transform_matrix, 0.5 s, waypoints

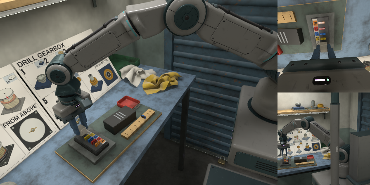R 632 331 83, 0 0 -100, 19 98 0, 23. Base. Camera 196 680 557, 41 -72 -56, -89 -45 -7
matrix: -0.981 0.193 -0.004 0.632 0.193 0.981 -0.003 0.331 0.003 -0.004 -1.000 0.083; gripper: 0.023
base: 0.000 0.000 0.000

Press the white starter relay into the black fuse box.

matrix: -0.981 0.192 -0.004 0.632 0.192 0.981 -0.003 0.330 0.003 -0.004 -1.000 0.076; gripper: 0.013
